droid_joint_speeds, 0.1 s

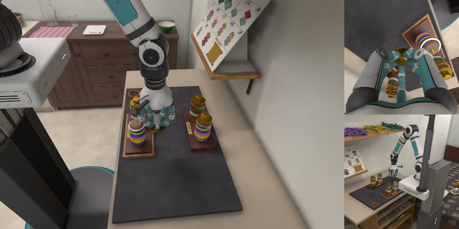R joints 12 26 123 0 30 -101, 487 -94 996, 1 -1 -100, 2 100 0, 21, tips 0 -19 146, 19 -6 146, 11 15 146, -10 14 146, -17 -6 146. Torso joints 807. Base. Camera 473 -573 1464, 10 73 -67, 99 -11 3

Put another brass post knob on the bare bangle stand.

[-0.12, -0.44, 0.59, 0.01, -0.17, -0.46, 0.96, 0.000, 0.000, 0.000, 0.000, 0.000, 0.000, 0.000, 0.000, 0.000, 0.000, 0.000, 0.000, 0.000, 0.000, 0.000, 0.000, 0.000, 0.000, 0.00]
